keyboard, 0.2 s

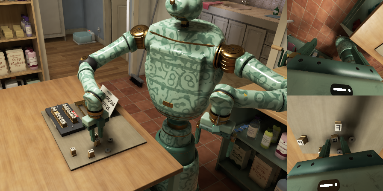R -179 742 930, 0 100 1, 70 -1 72, 32. L 281 617 741, 0 100 0, -83 0 56, 110. Base. Camera 799, 2 49 87, 100 -4 0

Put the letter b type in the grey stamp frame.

R> f14 s1
